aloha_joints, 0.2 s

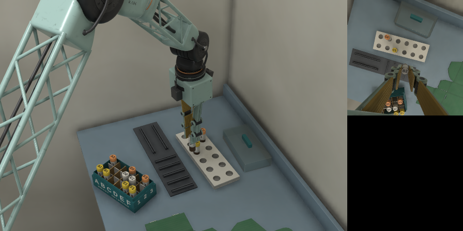R joints 54 43 92 -1 44 24, 522 -686 181, 0 -2 -100, -98 -21 0, 22. Torso joints 152. Base. Camera -511 -268 1165, 73 -25 -63, -35 -94 -3
[0.945, 0.754, 1.611, -0.013, 0.761, 0.422, 0.13, 0.152, 0.000, 0.000, 0.000]

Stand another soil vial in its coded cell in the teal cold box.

[0.898, 0.717, 1.699, -0.004, 0.725, 0.401, 0.10, 0.152, 0.000, 0.000, 0.000]
